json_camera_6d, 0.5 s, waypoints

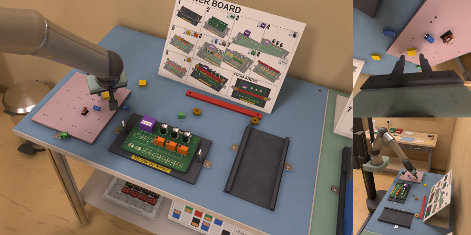R -226 -87 1009, -23 20 95, -92 26 -28, 39. Base. Camera 760, 6 -65 -76
{"arm": {"position": [-0.226, -0.087, 1.009], "rotation": [0.306, 0.944, -0.125, -0.923, 0.262, -0.282], "gripper": 0.039}, "base": [0.000, 0.000, 0.000]}

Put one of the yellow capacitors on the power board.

{"arm": {"position": [-0.227, -0.076, 1.023], "rotation": [0.306, 0.944, -0.125, -0.923, 0.262, -0.282], "gripper": 0.039}, "base": [0.000, 0.000, 0.000]}
